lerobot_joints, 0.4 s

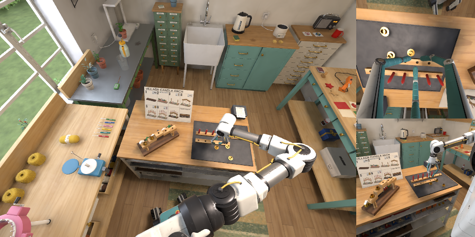R joints 51 93 -75 122 79 -68 -2, 378 -496 128, 1 0 -100, 83 56 1, 30, tips 0 -21 199, 18 11 199, -19 10 199. Torso joints 478. Base. Camera 51 -27 1175, 51 -23 -83, -40 -91 0
{"j1.pos": 51.4, "j2.pos": 93.1, "j3.pos": -74.5, "j4.pos": 122.1, "j5.pos": 78.7, "j6.pos": -68.5, "j7.pos": -2.3, "grip.pos": 17, "thumb_x.pos": 0.0, "thumb_y.pos": -21.4, "thumb_z.pos": 199.3, "index_x.pos": 18.3, "index_y.pos": 11.0, "index_z.pos": 199.2, "middle_x.pos": -18.8, "middle_y.pos": 10.4, "middle_z.pos": 199.2, "t1.pos": 478.4, "forward.pos": 0.0, "left.pos": 0.0, "turn_left.pos": 0.0}

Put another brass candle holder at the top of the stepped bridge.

{"j1.pos": 46.1, "j2.pos": 90.3, "j3.pos": -78.4, "j4.pos": 116.3, "j5.pos": 74.1, "j6.pos": -60.8, "j7.pos": -3.5, "grip.pos": 17, "thumb_x.pos": 0.0, "thumb_y.pos": -20.9, "thumb_z.pos": 199.2, "index_x.pos": 18.4, "index_y.pos": 11.0, "index_z.pos": 199.1, "middle_x.pos": -18.9, "middle_y.pos": 10.4, "middle_z.pos": 199.1, "t1.pos": 478.4, "forward.pos": 0.0, "left.pos": 0.1, "turn_left.pos": 0.0}
